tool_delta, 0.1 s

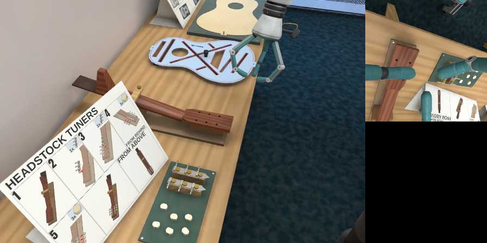R 200 590 774, -21 93 -29, -39 -35 -85, 33, tips 0 -22 167, 20 12 167, -20 12 167. Base. Camera 1668, 0 69 72, 100 0 0

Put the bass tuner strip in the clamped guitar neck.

R498541538492505482501t500500500i500500500m500500500 B500500500
